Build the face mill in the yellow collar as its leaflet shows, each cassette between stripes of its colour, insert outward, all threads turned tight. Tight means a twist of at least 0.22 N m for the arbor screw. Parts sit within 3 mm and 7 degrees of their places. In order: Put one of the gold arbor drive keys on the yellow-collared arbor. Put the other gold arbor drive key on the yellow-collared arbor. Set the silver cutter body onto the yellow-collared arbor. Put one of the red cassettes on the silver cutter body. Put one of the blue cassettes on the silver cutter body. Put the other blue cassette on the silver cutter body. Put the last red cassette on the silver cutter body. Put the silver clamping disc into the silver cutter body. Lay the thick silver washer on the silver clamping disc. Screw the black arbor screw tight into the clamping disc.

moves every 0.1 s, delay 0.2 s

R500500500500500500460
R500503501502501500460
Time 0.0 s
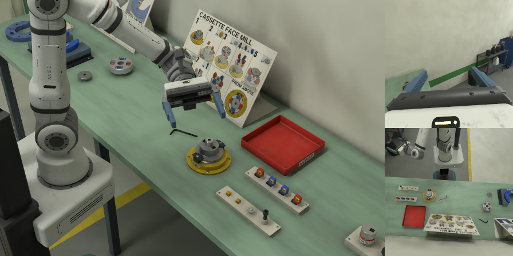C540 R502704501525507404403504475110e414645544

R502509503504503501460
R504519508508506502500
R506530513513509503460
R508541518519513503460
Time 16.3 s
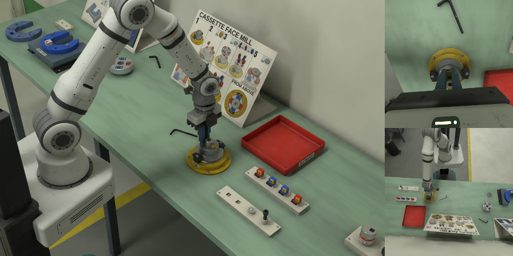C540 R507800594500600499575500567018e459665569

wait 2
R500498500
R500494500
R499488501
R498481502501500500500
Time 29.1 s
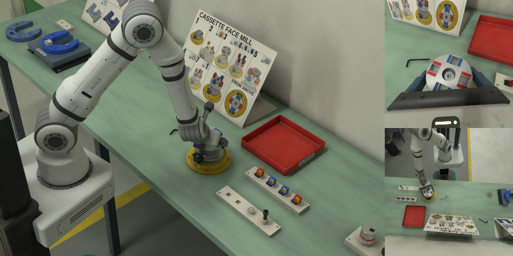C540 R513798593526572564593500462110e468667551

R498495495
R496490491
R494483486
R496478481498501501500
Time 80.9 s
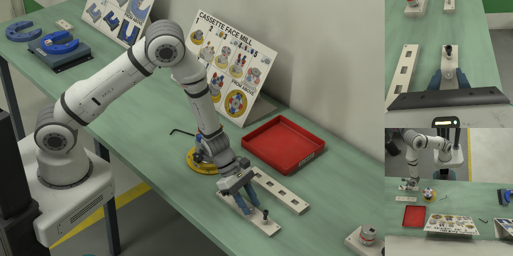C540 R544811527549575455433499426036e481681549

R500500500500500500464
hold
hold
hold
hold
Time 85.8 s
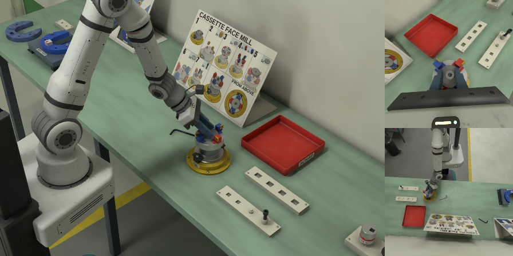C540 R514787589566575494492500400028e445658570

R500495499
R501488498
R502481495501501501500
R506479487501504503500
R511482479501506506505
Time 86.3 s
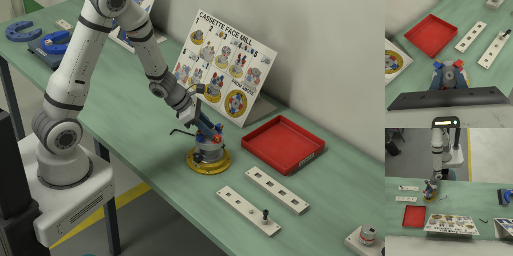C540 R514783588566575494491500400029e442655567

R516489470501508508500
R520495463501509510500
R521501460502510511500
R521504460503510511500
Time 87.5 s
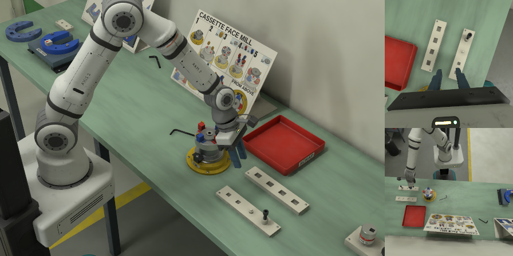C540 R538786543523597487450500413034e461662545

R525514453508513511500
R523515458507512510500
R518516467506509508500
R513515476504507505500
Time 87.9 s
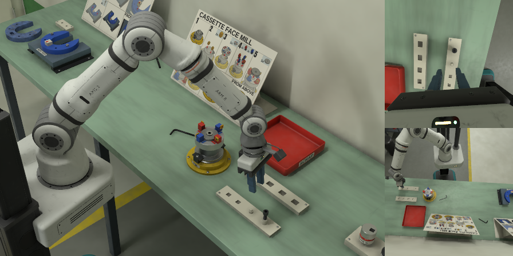C540 R549792524505600496436500423034e474674534

R507512486502504502500
R502509495
R500505499500500500500
hold
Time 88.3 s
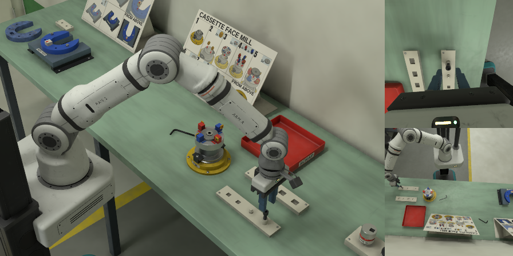C540 R553797518500600500431500428034e480681529

hold
hold
hold
R500503502
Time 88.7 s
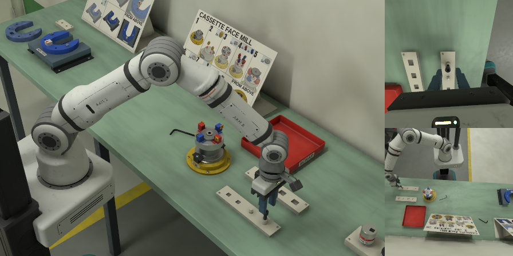C540 R552797518500600500431500428034e480681529

R499507503500501500500
R499513504
R499516504
R499514503
R499509501
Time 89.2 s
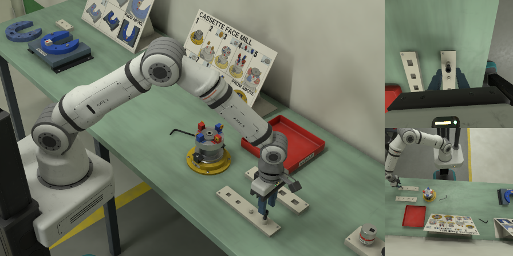C540 R552802519500600500430500428034e482683529

R499504500
hold
hold
R500500500500500500466
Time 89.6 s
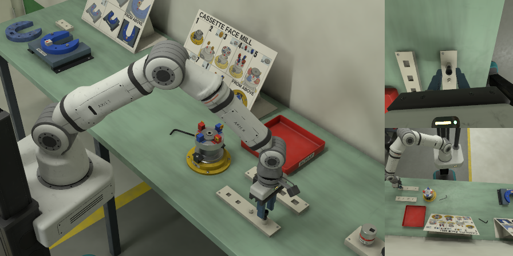C540 R552804519500600500430500428034e483684529

hold
hold
hold
hold
hold
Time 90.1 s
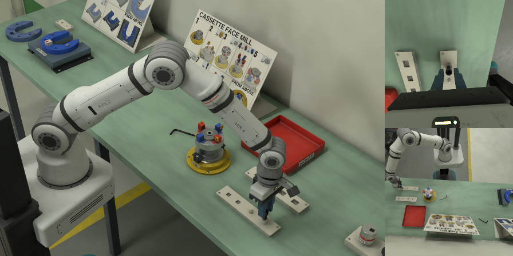C540 R552805519500600500430500428016e483684529

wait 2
R500497500
R500493500
R500486500
R500480500
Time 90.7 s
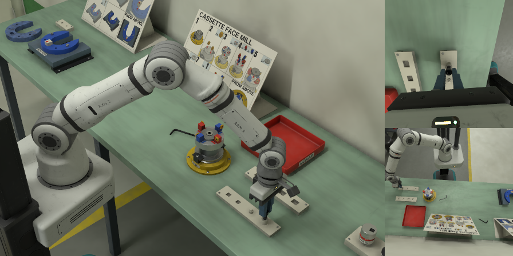C540 R552804519500600500430500428015e483683529

R499475502
R496474506
R491474516
R486475526
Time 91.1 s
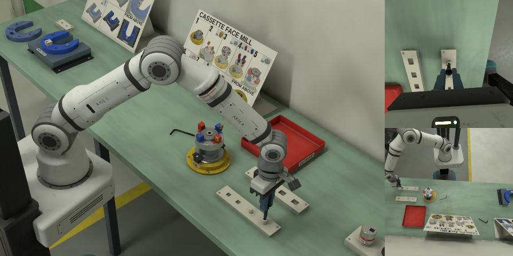C540 R551794520500600500430500428015e479678530

R480477536
R475479543
R473480548
R473480550
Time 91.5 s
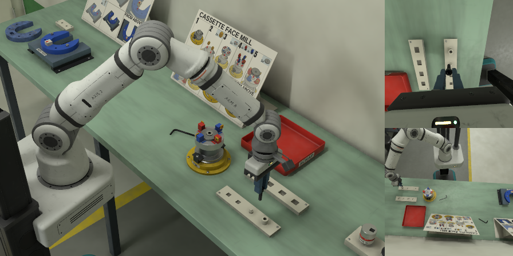C540 R545786531500600499430500428015e470669537

R472480549
R472480549
R472480550
R472481550501501500500
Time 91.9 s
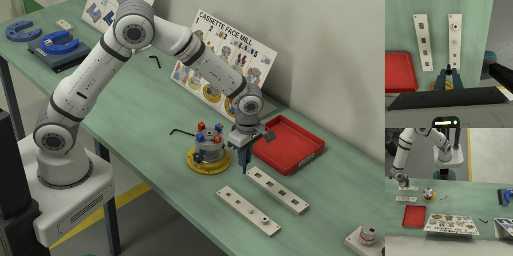C540 R534778551500600499430499428015e459661546

R472483550
R472486550
R474492548
R475499544
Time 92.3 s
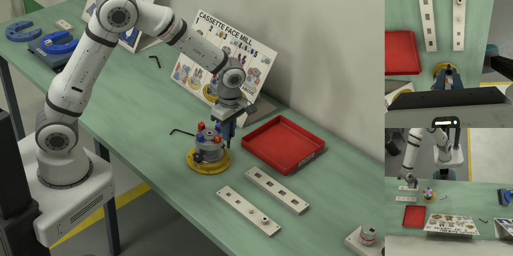C540 R521770573500600499430500429015e449656554

R481505535
R486510525
R493511514
R497509506
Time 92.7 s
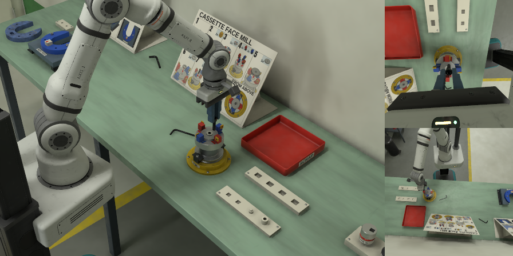C540 R513771587500600499430499429015e445655559

R499505501
hold
hold
hold
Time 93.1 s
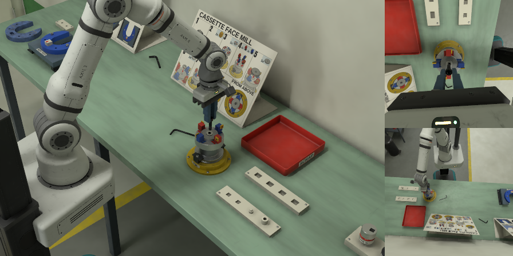C540 R511774589500600499430500429015e446655560

hold
R499501501
R499503501
R499507501
R499509501
R499511501
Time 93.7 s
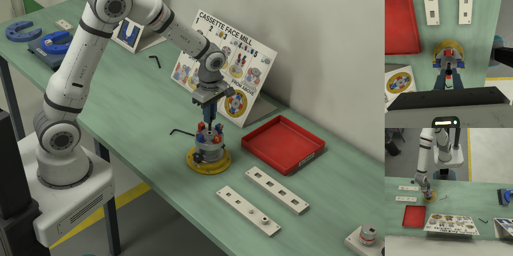C540 R511775590500600499430500429015e447656561

R499512501
R500514500
R500514500
R500514500
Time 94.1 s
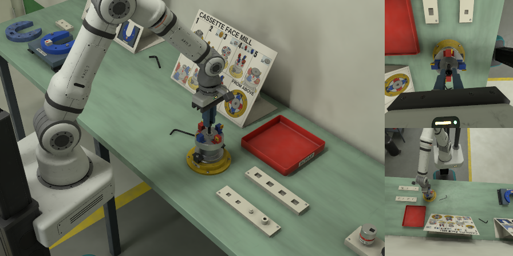C540 R511781590500600499430499429015e450657562

R500512500
R500509500
R500506500
hold
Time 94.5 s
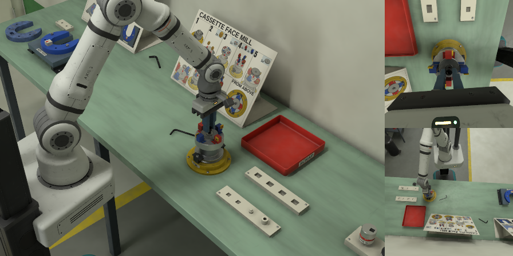C540 R511785590500600499430500429016e452659563

hold
R499501500501524500500
R499501500501549500500
R499501500501562500500
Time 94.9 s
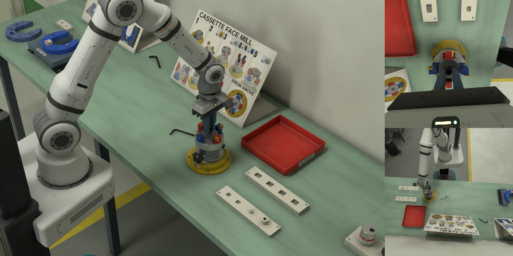C540 R511786590500600500417500445015e453659563

R499501499501563500500
R498501499501563500500
R498501499501563501500
R497501499501563501500
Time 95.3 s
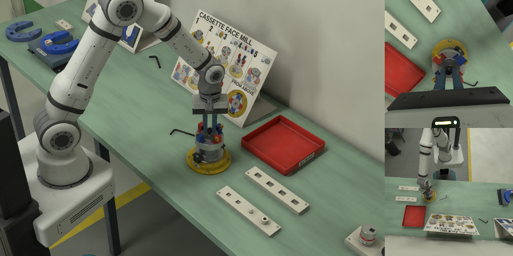C540 R512786590501600500402501518015e453659563

R497501499501564501500
R496501500501564501500
R496501500501564501500
R495501500501563501500
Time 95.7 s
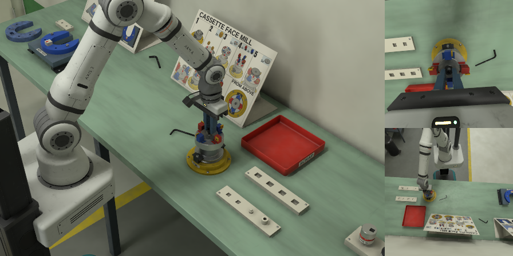C540 R512786590501600500451501587015e453660563

R495501501502563501500
R495501501502563501500
R496501502502564501500
R496501502501564501500
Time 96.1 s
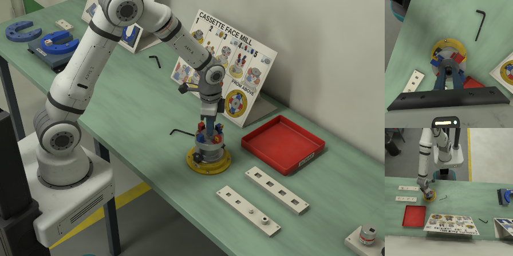C540 R512786589501600500536500593015e453659563

R496501502502564501500
R497501503502563501500
R497501503502563500500
R497501503501563500500
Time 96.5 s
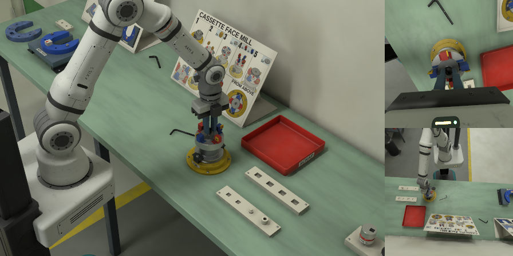C540 R512786589500600499598500521015e453660563

R497500503502564500500
R498500503502564500500
R498500503502559500500
R498500503501539500500
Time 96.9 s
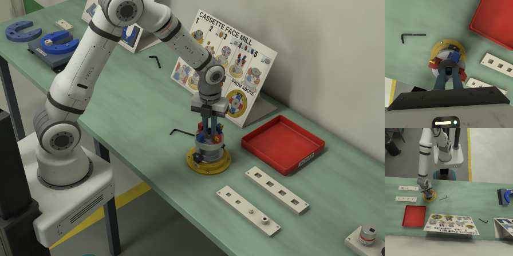C540 R511786589500600499578499438015e453660563

hold
hold
hold
R499500502501500501510
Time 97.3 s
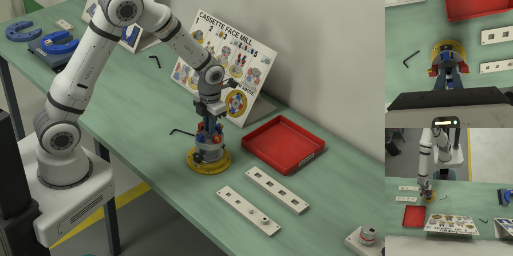C540 R511786589500600499562499421015e453660563

R499500502501500501509
hold
R499500501
R500500500500487500500
R500500500500463500500
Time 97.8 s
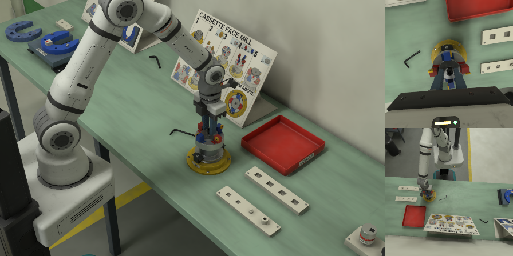C540 R511786590500600500562500421024e453660563

R500500500500444500500
R500499500499438500500
R500499500499437500500
R500499500499436500500
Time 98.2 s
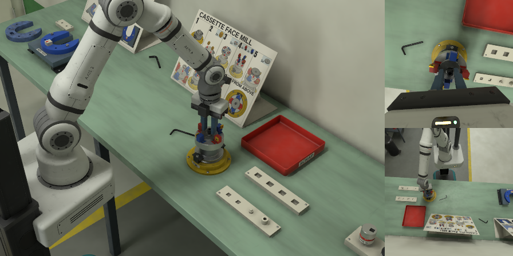C540 R511786590500600500594500465024e453660563

R500500500500436500500
R500500500500436500500
R500500500499436500500
R500500500499436500500
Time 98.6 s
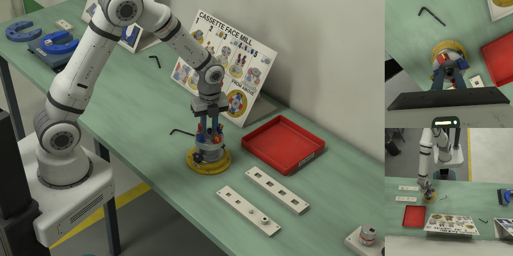C540 R511786590500600500586500551024e453660563

R500500500499436500500
R500500499499437500500
R500499499499437500500
R499499500499436500500
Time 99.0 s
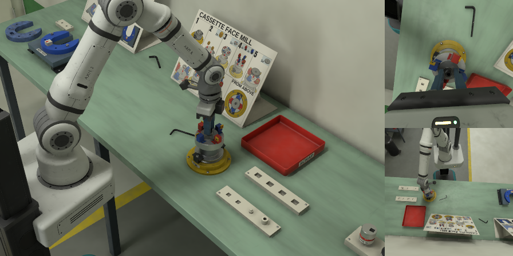C540 R511786590500600500514500599024e453660563

R500500500499436500500
R500500500499436500500
R500500500499436500500
R500499500499436500500
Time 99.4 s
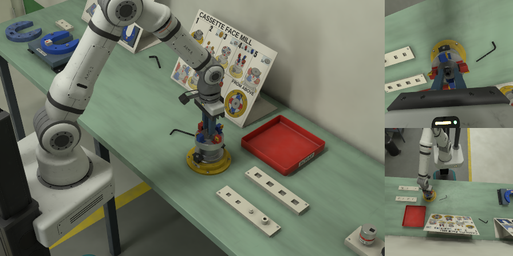C540 R511786590500600500432500573024e453659563

R500500500499437500500
R500500500499437500500
R500500500499436500500
R499499500499436500500
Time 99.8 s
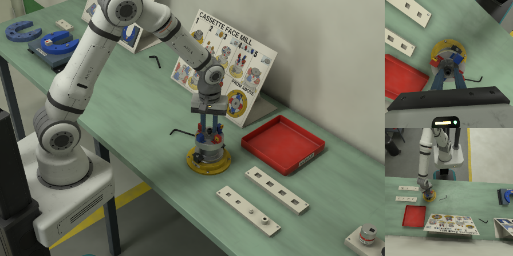C540 R511786590500600500402500482024e453660563

R500499500499436500500
R500500500499436500500
R500500500499436500500
R500500500499437500500
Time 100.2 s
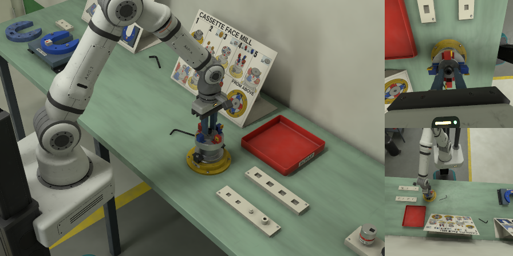C540 R511786590500600500443500418024e453659563

R500499500500450500476
R500500500500473500500
hold
hold
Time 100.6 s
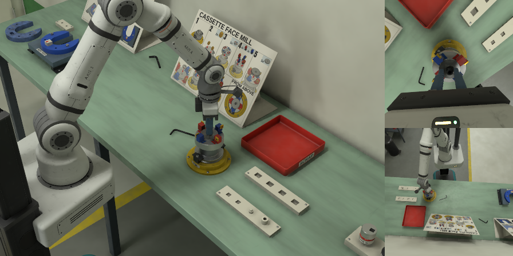C540 R511786590500600500517500401020e453659563

hold
hold
R499500502501514500500
R499500502501538500500
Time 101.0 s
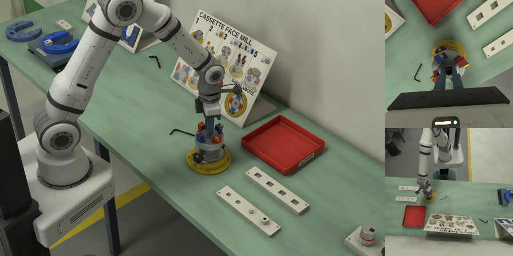C540 R511786589500600500520499402015e453659563

R499500502501557500500
R499500501501564500500
R499500501501565500500
R499500501501565500500
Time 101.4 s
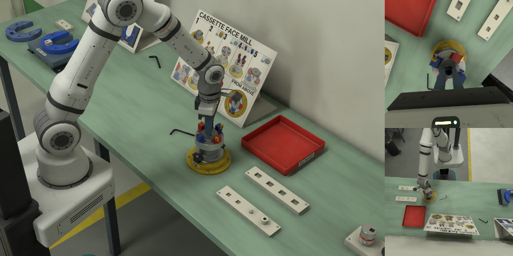C540 R511786590500600499446500416015e453659563

R499500500501565500500
R499500500502565500500
R498500500502565500500
R498500500501565500500
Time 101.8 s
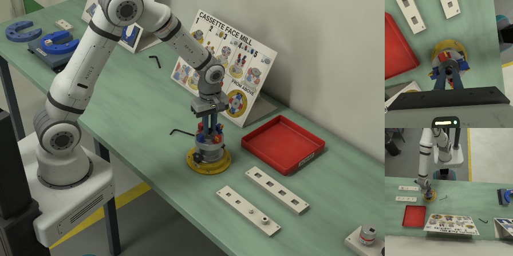C540 R511786590500600500402500478015e453659563

R498500500501565501500
R497500500501565501500
R497500500501565501500
R496500500501565501500
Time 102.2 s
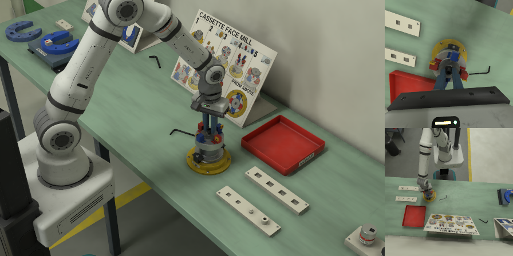C540 R512786590501600500429501571015e453660563

R496500500501565501500
R496500501501565501500
R496500501501565501500
R496500502502565501500
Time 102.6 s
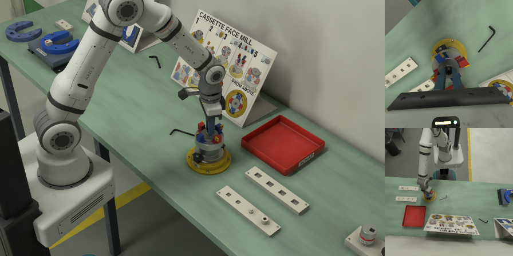C540 R512786589501600499511501599015e453660563

R496500502502565500500
R496500502502565500500
R496500503502565501500
R497500503502565501500
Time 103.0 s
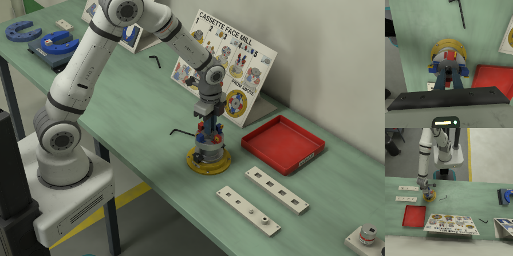C540 R512786589501600499578500563015e453660563

R497500503502565500500
R497500503502565500500
R498500503502566500500
R498500503502566500500
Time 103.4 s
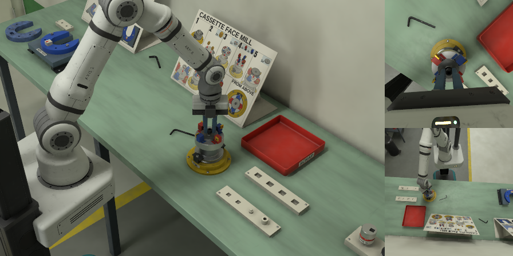C540 R511786589500600499598499479015e453660563

R498500503501552500500
R498500503501528500500
hold
hold
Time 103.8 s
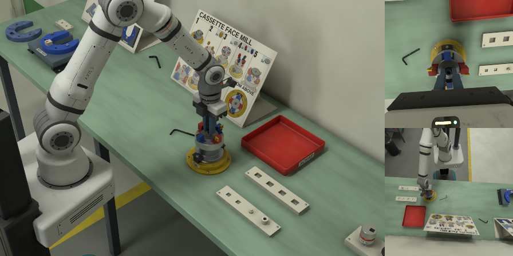C540 R511786589500600499562499421015e453660563

hold
R499500502501501501510
R499500502501501501509
hold
hold
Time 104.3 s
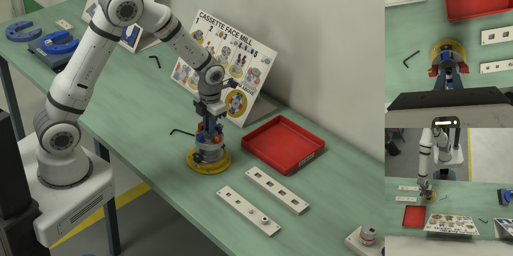C540 R511786590500600499561500421019e453660563

R500499500500487500500
R500499500500463500500
R500500500500444500500
R500500500499437500500
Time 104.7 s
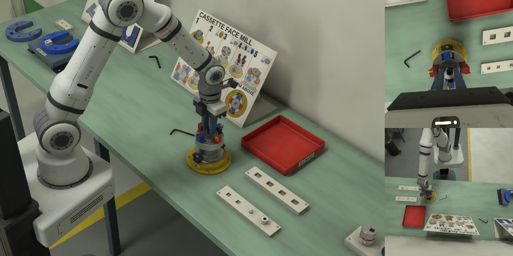C540 R511786590500600500577500436024e453660563

R500500500499436500500
R499500500499436500500
R500500500500436500500
R500500500500436500500
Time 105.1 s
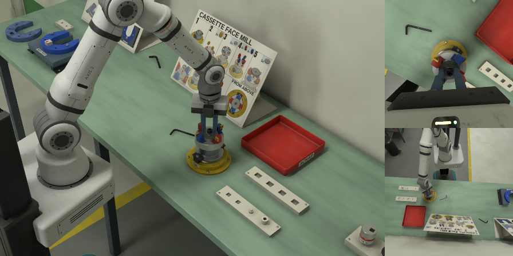C540 R511786590500600499598500520024e453660563

R500500500499437500500
R500500500499437500500
R500499500499436500500
R500499500499436500500
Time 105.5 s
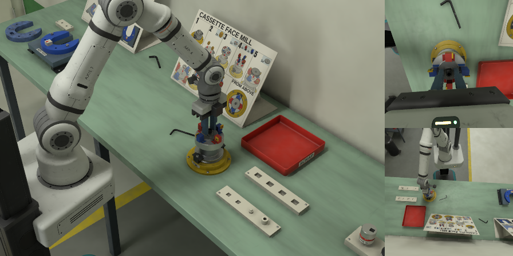C540 R511786590500600500556500583024e453660563

R500500500499436500500
R500500500499436501500
R500500499499436501500
R500500499499437500500
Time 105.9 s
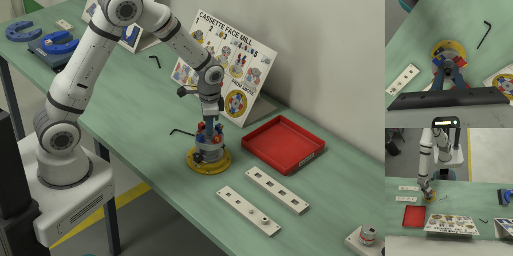C540 R511786590500600500470500595024e453660563

R499500500499437500500
R500500500499436500500
R500500500499436500500
R500500500500436500500
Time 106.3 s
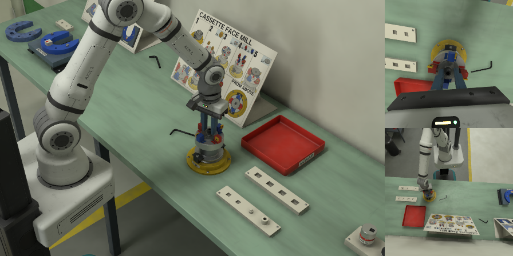C540 R511786590500600500403500526024e453660563

R500499500500436500500
R500499500499437500500
R500500500499437500500
R500500500499436500500
